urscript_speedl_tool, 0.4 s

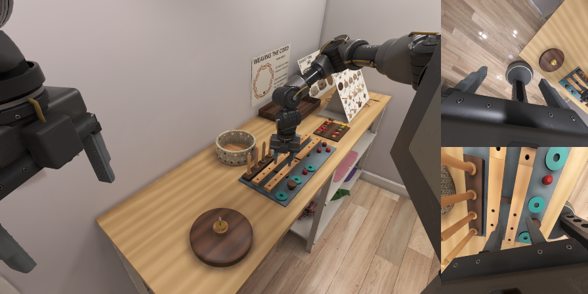R 227 647 787, 1 100 1, 95 0 -31, 46. L -178 201 177, 0 100 0, 28 0 96, 110. Camera 1552, -3 58 82, 100 5 0

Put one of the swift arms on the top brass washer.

speedl(in_tool([0.138, 0.060, 0.023, 0.00, -0.03, 0.68]), a=5) # right
rq_move(147) # right
speedl(in_tool([0.000, 0.001, 0.000, 0.00, 0.00, 0.00]), a=5) # left
rq_move(0) # left
